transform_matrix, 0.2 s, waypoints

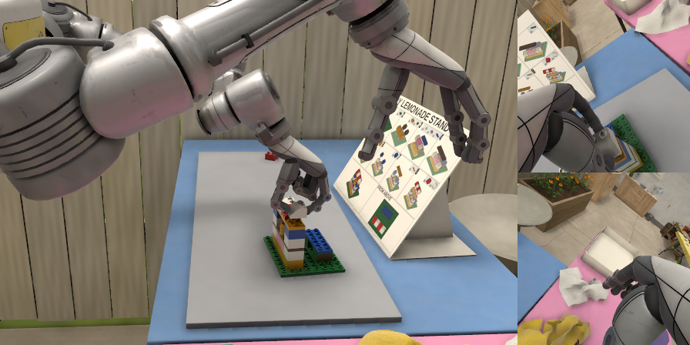R 689 -400 352, 0 0 -100, 100 0 0, 104, tips 9 -10 133, 25 112 135, 7 113 135, -11 113 131. L 602 -92 133, -13 -2 -99, -98 -12 13, 14, tips 16 -29 122, 18 -71 123, 7 -49 68, -11 -47 60. Base. Camera 447 -998 538, 9 94 -34, 100 -8 2
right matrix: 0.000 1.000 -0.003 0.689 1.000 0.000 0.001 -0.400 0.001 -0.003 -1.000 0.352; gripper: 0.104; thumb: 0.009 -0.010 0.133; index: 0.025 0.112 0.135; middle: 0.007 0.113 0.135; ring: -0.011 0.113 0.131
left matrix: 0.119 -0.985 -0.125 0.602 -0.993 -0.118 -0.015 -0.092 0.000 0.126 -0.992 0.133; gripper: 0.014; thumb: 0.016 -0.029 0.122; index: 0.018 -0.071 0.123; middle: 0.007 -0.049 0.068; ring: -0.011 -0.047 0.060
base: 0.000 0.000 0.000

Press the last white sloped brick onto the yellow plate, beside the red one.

right matrix: -0.001 1.000 -0.002 0.689 1.000 0.001 0.001 -0.399 0.001 -0.002 -1.000 0.352
left matrix: 0.118 -0.986 -0.121 0.602 -0.993 -0.116 -0.019 -0.091 0.005 0.122 -0.992 0.126; gripper: 0.000; thumb: 0.017 -0.038 0.120; index: 0.019 -0.065 0.121; middle: 0.007 -0.048 0.068
